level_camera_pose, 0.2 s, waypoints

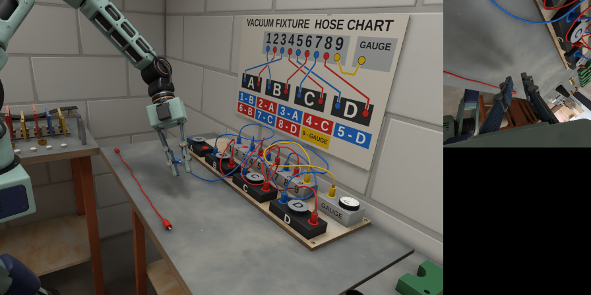R -89 351 748, 31 82 -47, 94 -33 4, 24. Base. Camera 1287, 2 36 93, 100 -6 0
R478588437531582453594467504024 B500500500

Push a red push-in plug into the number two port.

R476590429534574442594473520024
